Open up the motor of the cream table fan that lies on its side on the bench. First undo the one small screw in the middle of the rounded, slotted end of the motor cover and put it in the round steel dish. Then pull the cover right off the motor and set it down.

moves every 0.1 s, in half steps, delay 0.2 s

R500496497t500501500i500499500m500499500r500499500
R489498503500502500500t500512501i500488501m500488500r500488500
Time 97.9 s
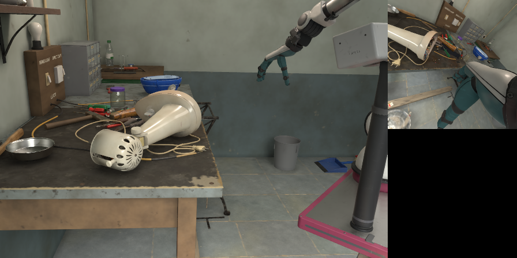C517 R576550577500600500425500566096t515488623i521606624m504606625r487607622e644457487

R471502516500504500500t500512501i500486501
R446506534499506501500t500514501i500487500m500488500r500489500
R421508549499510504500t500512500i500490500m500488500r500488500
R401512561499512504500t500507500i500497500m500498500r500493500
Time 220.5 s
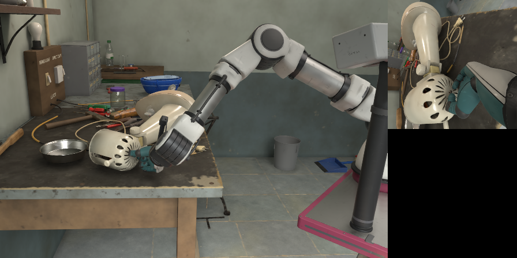C517 R456598495411516542540571558006t518532606i518562608m507543574r490540566e550512498

R501494499420518556500
R501492501418514552500e534486590
R501494501424508546500e534498595
R501496501432506540500e530510591
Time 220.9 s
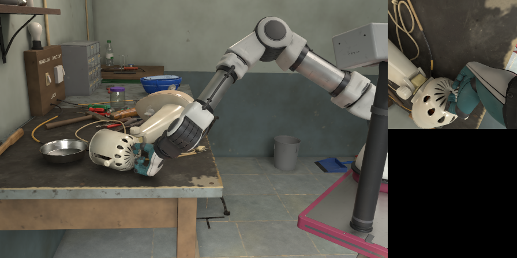C517 R456597495413505550511599508006t518532606i518562608m507543574r490540566e554509508

R499496501437508534500
R497496503454508523500
R497496503479504511500
Rt500505500i501495500
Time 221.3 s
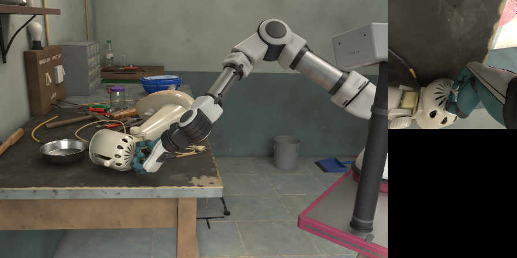C517 R456596496416508553482589459006t518532606i518562608m507543574r490540566e560511529

hold
Ri501495500
Ri500495500
Ri500495500
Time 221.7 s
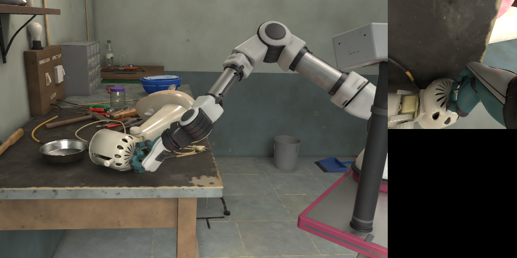C517 R455596496416508554481588457000t518536606i519558608m507543574r490540566e561512530

Rt500497500i500499499
Rt500499499i500498498m500500499
Rt500501498i501497497m500500497r500501498
R500496500r500500497
Rt500502499i501495498m500500497r500500497
Rm500500497r500500497
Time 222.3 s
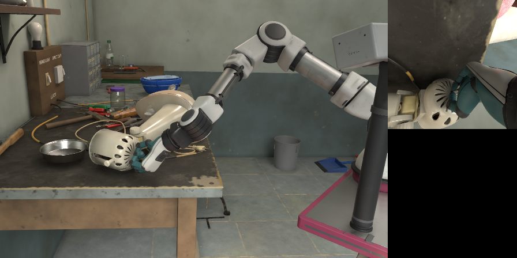C517 R455597496416508554481588457000t518537605i519555608m507544572r490540564e560512530

Rm500500497
R503496500510496495500r500501498
R503496500528492488500
R501496499546490477500m500500499
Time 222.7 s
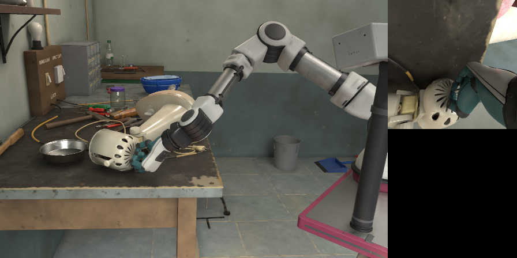C517 R455597496416508553481588457000t518537605i519555608m507544568r490541561e560512530

R501498499556492470500
R501498499561494464500
R503498500565494460500t501502500
R503498500571492454500e468516426
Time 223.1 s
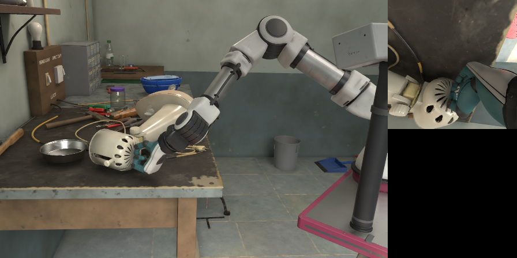C517 R455597496413505550499599489000t517537605i519555608m507544567r490541560e558508519

R503498500574486451500e470524436
R503498500571480446500t500502499
R503496500568478440500
R503496500563478436500
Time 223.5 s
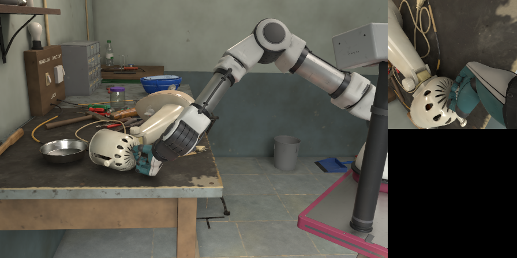C517 R456598496411511544533582546000t518537606i519555608m507544567r490541560e551511500

R503496500559480432500
R503496500556486437500
R501496499555492447500
R501498499553498459500t500504498i501495497m500500499r500501499
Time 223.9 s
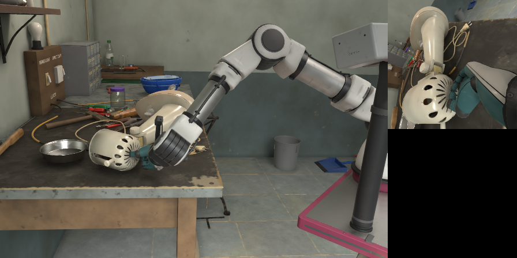C517 R456598496414531540551540576000t518537606i519554608m507544567r490541560e549513493

R501498499551500466500i501494497m500501498r500501498
R501498499538500478500t500505498i501493497r500501498
Rt500506497m500501498r500501498
R501498499506500500500m500500498r500501498
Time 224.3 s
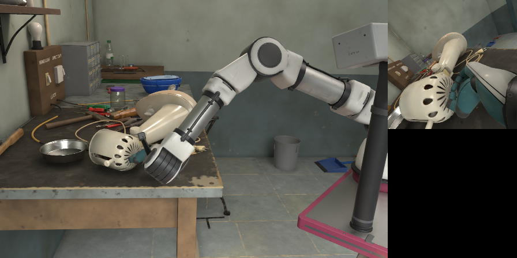C517 R457598497424538552554494584000t518537606i519554608m507544566r490542559e545521482

R501498499501500501500m500500498
Rt500504498i501495497
Rt500502499i500497498
Rt500499500i500499500m500500501r500500501
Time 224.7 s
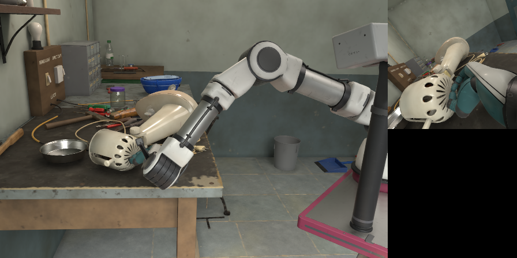C517 R457598497424537554554489583000t518537606i519554609m507545563r490543556e544523480

Rt500498500i500502500
Rt500495501i499504500
Rt500495500i499508499m500500502r500499502
Rt500498500m500499506r500498504
Ri500503500m499499507r500498506
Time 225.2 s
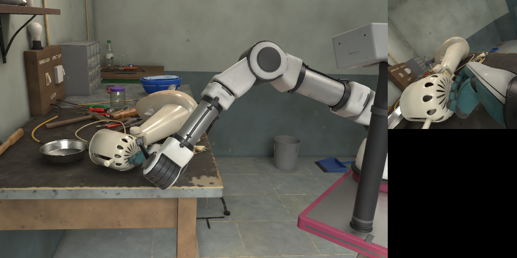C517 R457598496424537554554489583003t518534606i518557608m507545564r490543557e544523480

Rm499500506r500499505
R503496500489500506500m500500504r500499504
R504498498468500519500m500500502
R506496500450500535500m500500502r500499502
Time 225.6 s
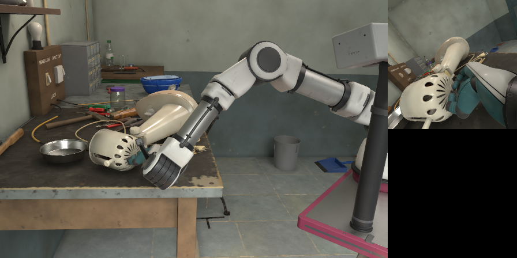C517 R457598496424537554554489583005t517533606i518562608m506544571r490541563e544523480

R504496498442502547500r500500501e522456562
R503496497437508559500e522462564
R500498497436516568500e519472556
R500496497430522574500e519476553
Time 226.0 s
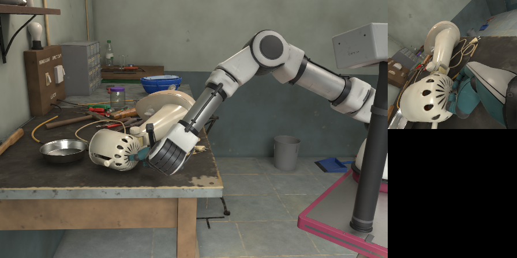C517 R457598496415532542551535578005t517533606i518562608m506544574r490540566e548514492

R500496497427526572500e520478555
R501496499423524565500e523478563
R500494500418518558500e529478574
R501492501418512552500e535480585
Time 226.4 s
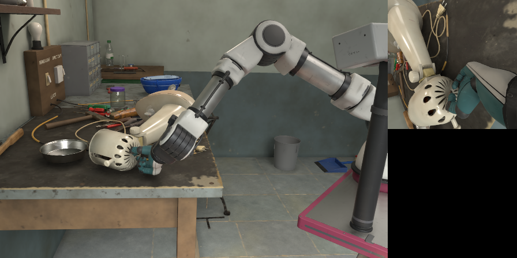C517 R456597495411511545532583545005t517533606i518562608m506544574r490540566e551511500

R501494499425508545500e534492587
R500494500432508540500e528506587
R499496501439508533500
R499496504454506523500
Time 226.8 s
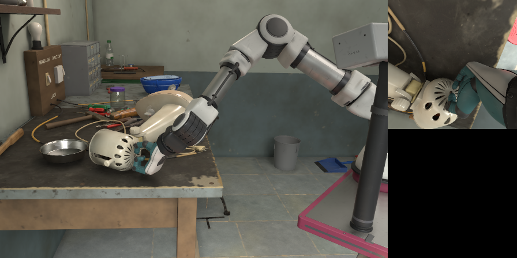C517 R456597495414505551499599487005t517533606i518562608m506544574r490540566e557507516

R497496503478504512500
Rt500504501i500494500
hold
Rt500504500i501494499
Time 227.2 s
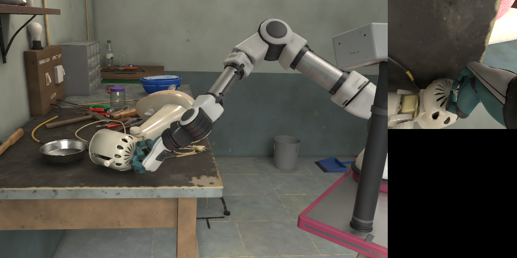C517 R455596496416508554481588456005t518533606i518562608m506544574r490540566e561511529

Ri501494499
Ri500499500
Rt500497500i500499500
Rt500499499i500497498m500500499r500500499
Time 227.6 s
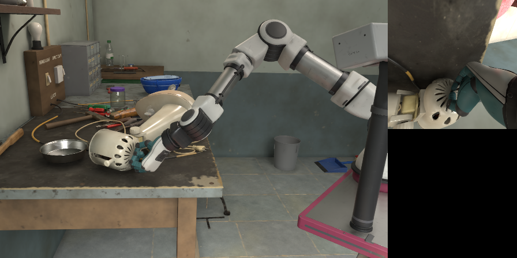C517 R455596496416508553481588457000t518537606i519556608m506544574r490540566e561511529

Rt501501498i501496497m500500497r500500497
R500496500510496495500t500502498
R503498500529492486500t500502499i501495498m500500497r500500497
R503498500546490477500m500500497r500500497
R501498499556492470500m500500497
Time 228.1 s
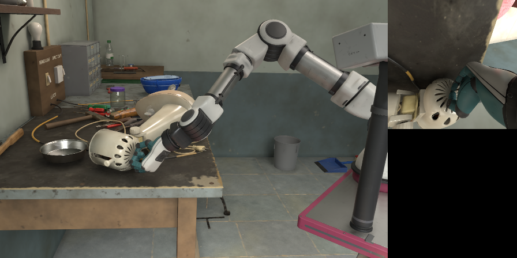C517 R455597496415508553482589458000t518537605i519555607m506544572r490540564e560510528

R501498499561494464500m500500497r500501498
R503496500568494460500
R503496500572492455500e468518426
R503496500572486450500t501502499
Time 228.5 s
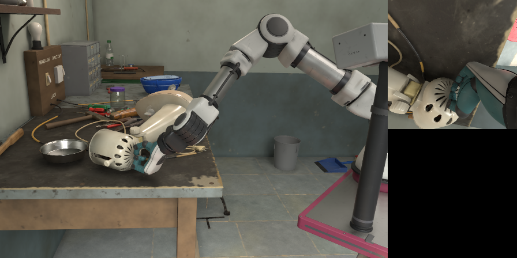C517 R455597496413505550502600494000t518537605i519554608m506544568r490541560e557507513

R503496500572480444500
R501496501569476438500
R503496500563478436500
R503494500559480435500t500503499
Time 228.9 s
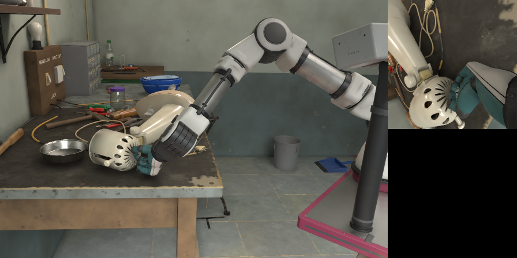C517 R456598496411511544533582546000t518537605i519555608m506544567r490541560e551510499

R503494500556486437500i501495497m500500499r500501499
R501496501555494447500t500503498i501494496m500501498r500501498
R500498500554498460500t500505498i501493496m500501497r500501498
R501498499550500467500r500501498
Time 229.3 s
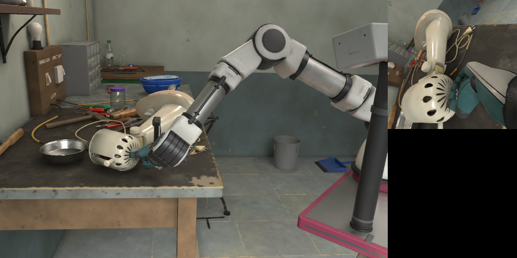C517 R456598496415534541551533579000t518537605i519555608m506544567r490542560e548514489

R501498499538500478500m500500498r500501498
R500498500521500489500
Ri501493497
R500498497t500502500
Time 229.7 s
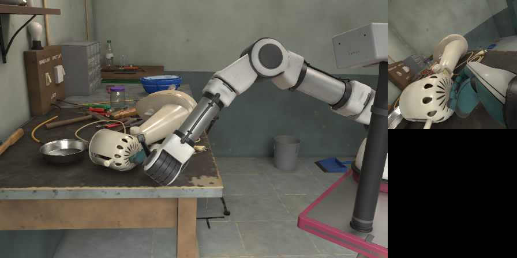C517 R457598497424538553554490584000t518541604i519553608m506545564r490543557e545522479

hold
R501496499500500500500i501493496
Rt500503499
hold
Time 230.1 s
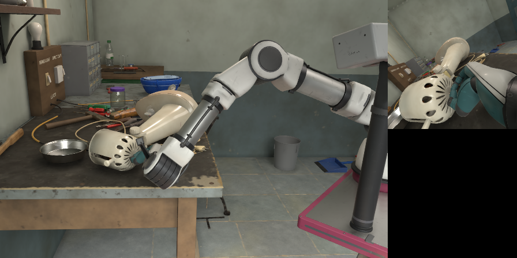C517 R457598497424537554554489583000t518541604i519553608m506545563r490543556e545522479

hold
R503496500500500500500
hold
R501498499
Rt500502499i501495497
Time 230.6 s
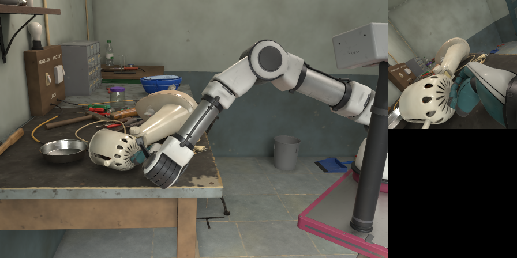C517 R457598497425537554554488583000t518541604i519552608m506545563r490543556e545522479

Rt500501500i501496498m500500501r500499501
Rt500499500i500498498m500500502r500499502
Rt500496501i500504500m500498504r500498504
Rt500491503i499510500m500500505r500497507
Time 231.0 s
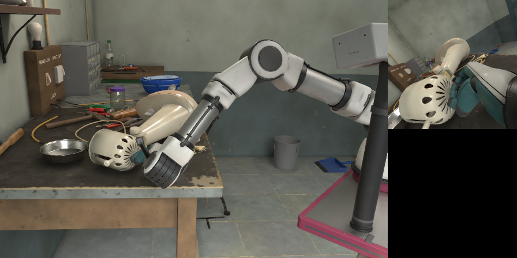C517 R457598497425537554554488583000t518541605i519551608m506545563r490543556e545522479

Rt500491502i499511501m500500509r500498507
Rt500492502r500499505
Rt500497500i499503500
R503498500488500510500t499492500i498508499
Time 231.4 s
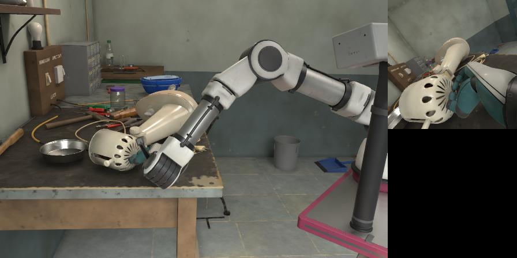C517 R457598497425537554554488583006t518532607i518562608m507544572r490540564e545522479

R504500496465500522500
R503498494450500535500i499506500
R501496496441502548500
R501498499437508559500
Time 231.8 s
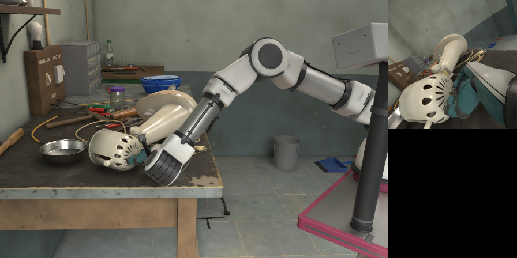C517 R457599496422537550554501584016t517525607i517569608m507544574r490540566e546520482

R501496499434514570500
R500496497431522573500
R500496497424526572500
R501494499420526567500e523478566
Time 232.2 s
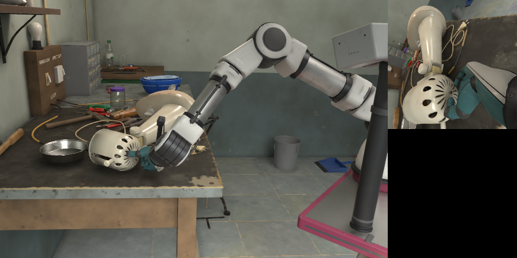C517 R456598495411522541546557568019t517523607i517571608m507544574r490540566e550511492

R501494499418520558500
R500494500419512551500
R501494499424506546500
R503496500432506540500
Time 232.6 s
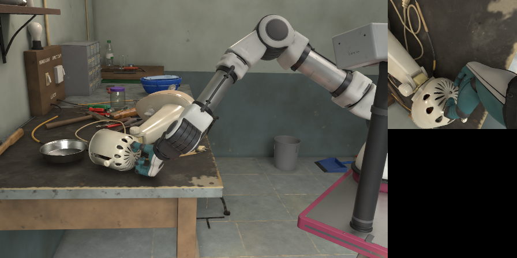C517 R456597495413506550515598515019t517523607i517570608m507544574r490540566e554507504

R501496501439510533500
R501496501454508523500
R500496500478502512500
hold
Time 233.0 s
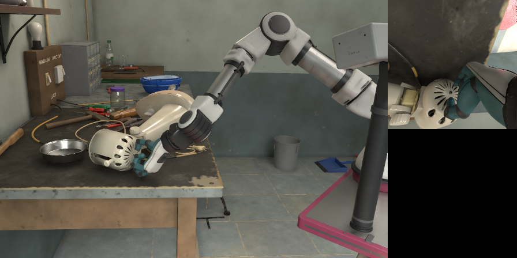C517 R456596495415507553486593465019t517523607i517571608m507544574r490540566e560506521

hold
hold
hold
Rt501505500i501495500
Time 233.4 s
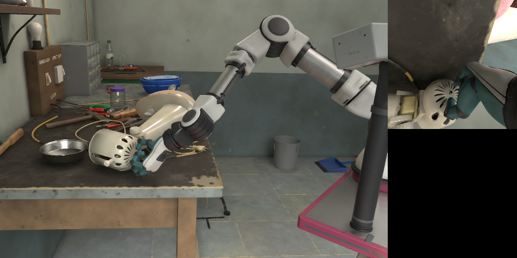C517 R456596495415508553481588456019t517523607i517571608m507544574r490540566e561507525

R500498500
R499498501i501495500
R497498503i500495500
R497496503t500501500i500496500
R497496500t500502500
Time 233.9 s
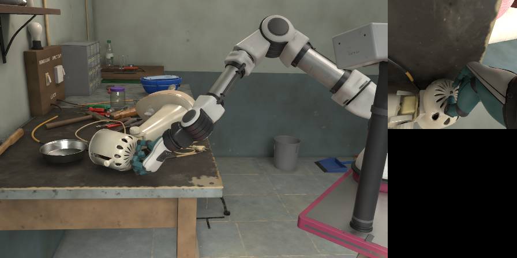C517 R456597496415508553481588456012t518528607i518566608m507544574r490540566e561507525

Rt500503500
Rt500500499i500498499
Rt500502498i501495498m500500498r500501498
Rt500504500i501495500m499500500r500501500
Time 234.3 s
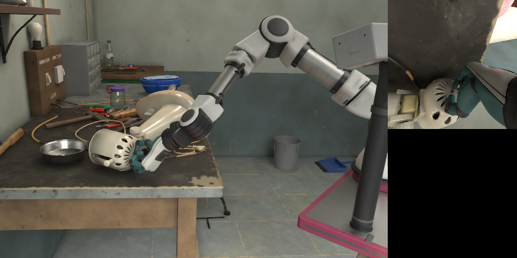C517 R455596496415508553481588456008t518530607i518562608m507544574r490540566e561508525

Ri500496501m500500501r500500501
Rt500503501i500496501
Rt500503500i500495500
Rt500503500i500497500
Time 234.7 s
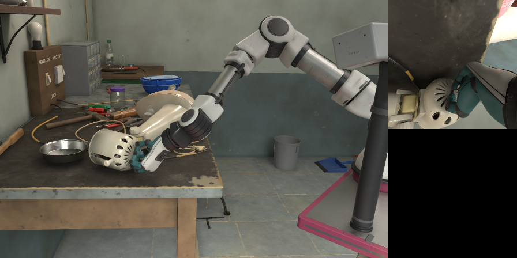C517 R455596496415508553481588456002t518534606i518557608m506544574r490540566e561508525

Rt500503500i500500499
Rt500503500i500501499
Rt500500499i501497499m500500499
Rt500501498i501494498m500500497r500501498
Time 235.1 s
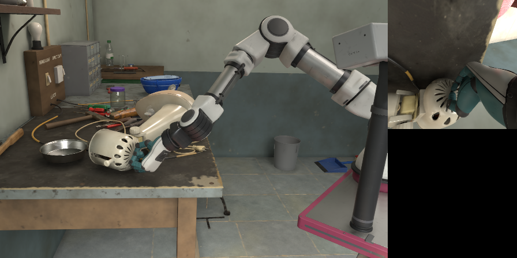C517 R455597496415508553481588456000t518537607i519555608m507544574r490540566e561508525

Rr500500497
Rt501502499m500500497r500500497
Rm500500497r500500497
Rm500500497r500500497
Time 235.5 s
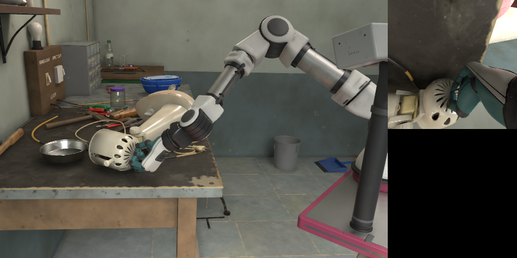C517 R455597496415508553481588456000t517537606i519554608m507544572r490541564e561508525

Rm500500497r500501498
Rr500501498
hold
hold
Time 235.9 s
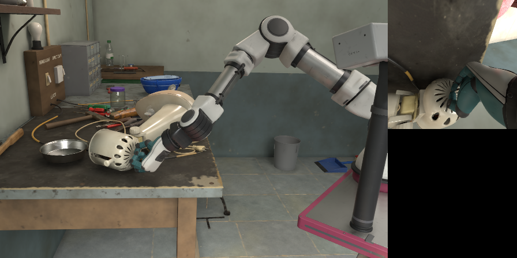C517 R455597496415508553481588456000t518537606i519554608m507544568r490541560e561508525

R501496501
R503496500
R506496500
hold
R506496500t500504498i501495498m500500499r500500499
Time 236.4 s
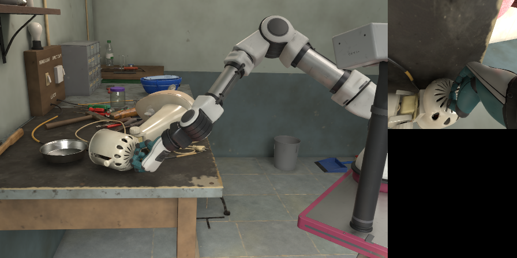C517 R455597496415508553481588456000t518537606i519554608m507544567r490541560e561508525

R504496498t500503498
R504496498t500503499
hold
Rr500500501
